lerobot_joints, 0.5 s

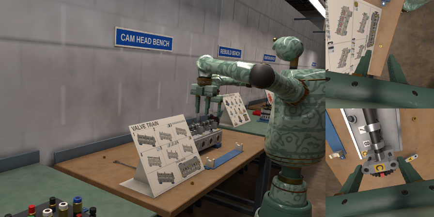R joints 96 45 -92 98 -124 108 -57, 492 -234 215, -1 0 -100, 97 -26 -1, 73. L joints 128 66 -112 106 -114 115 -105, 433 363 316, 0 0 -100, -97 26 0, 36. Torso joints 368. Base. Camera 150 1660 534, 34 -93 -16, -93 -35 6
{"right_j1.pos": 96.2, "right_j2.pos": 45.4, "right_j3.pos": -91.8, "right_j4.pos": 97.8, "right_j5.pos": -124.2, "right_j6.pos": 108.1, "right_j7.pos": -57.2, "right_grip.pos": 66, "left_j1.pos": 127.6, "left_j2.pos": 66.3, "left_j3.pos": -112.2, "left_j4.pos": 106.1, "left_j5.pos": -113.9, "left_j6.pos": 114.7, "left_j7.pos": -105.2, "left_grip.pos": 33, "t1.pos": 368.4, "forward.pos": 0.0, "left.pos": 0.0, "turn_left.pos": 0.0}

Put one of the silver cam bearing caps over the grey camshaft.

{"right_j1.pos": 93.6, "right_j2.pos": 45.6, "right_j3.pos": -91.9, "right_j4.pos": 98.1, "right_j5.pos": -125.1, "right_j6.pos": 105.3, "right_j7.pos": -55.6, "right_grip.pos": 57, "left_j1.pos": 127.6, "left_j2.pos": 66.3, "left_j3.pos": -112.1, "left_j4.pos": 106.1, "left_j5.pos": -113.9, "left_j6.pos": 114.7, "left_j7.pos": -105.2, "left_grip.pos": 33, "t1.pos": 368.4, "forward.pos": -0.2, "left.pos": -0.2, "turn_left.pos": 0.0}
